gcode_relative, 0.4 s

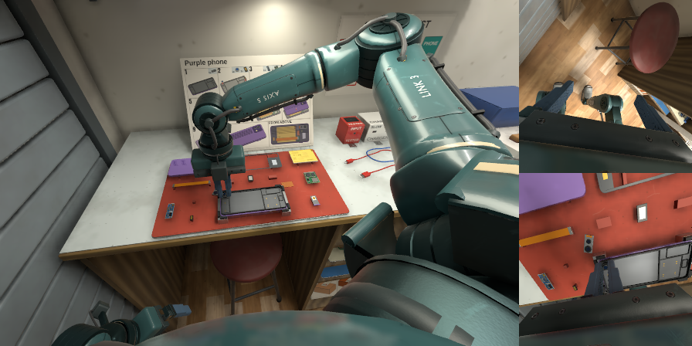R 441 -196 906, -1 0 -100, -47 -88 0, 10. L 325 54 689, 10 -38 -92, 4 -92 38, 110. Base. Head -37 42. Camera 97 -50 1291, 60 -45 -67, -60 -80 0

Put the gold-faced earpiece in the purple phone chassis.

T1 G91 G1 X0.0 Y0.0 Z3.0 A0.0 B0.0 C-0.2 S23.6
